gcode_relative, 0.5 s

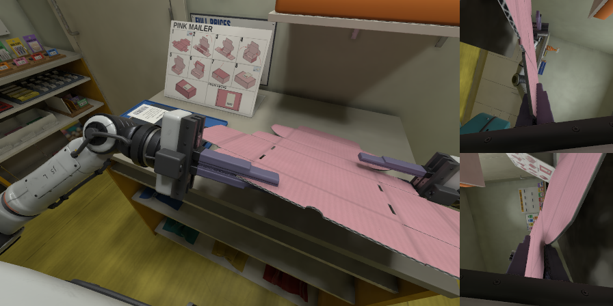R 505 -191 895, 10 99 4, -22 6 -97, 25. L 321 12 993, 0 -99 -13, 43 -11 89, 3. Base. Head 16 45. Camera 148 22 1217, 68 20 -71, 28 -96 0

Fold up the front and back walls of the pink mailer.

T1 G91 G1 X0.8 Y-0.2 Z-1.1 A-0.1 B-0.9 C0.2 S0.2
T2 G91 G1 X0.6 Y0.1 Z-0.3 A-0.4 B0.4 C0.3 S0.0
